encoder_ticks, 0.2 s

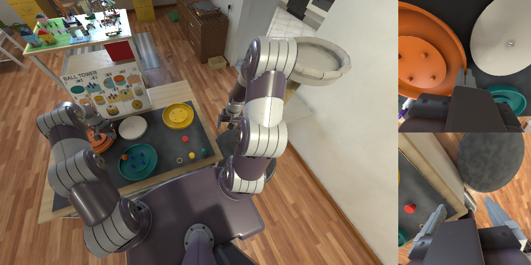R joints 24 18 22 118 0 22 0, 345 -315 922, 0 0 -100, -41 -91 0, 94. L joints 14 60 12 62 1 46 -31, 562 314 839, 0 -1 -100, -27 -96 1, 5. Torso joints 711. Base. Camera 7 -22 1570, 47 -17 -86, -34 -94 0
2323,2251,2300,3393,2048,2296,2046,94,2211,2729,2188,2759,2057,2567,1700,5,711,0,0,2048

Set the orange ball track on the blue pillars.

2324,2250,2301,3393,2048,2295,2045,94,2192,2614,2218,2862,2054,2548,1742,0,711,0,0,2048
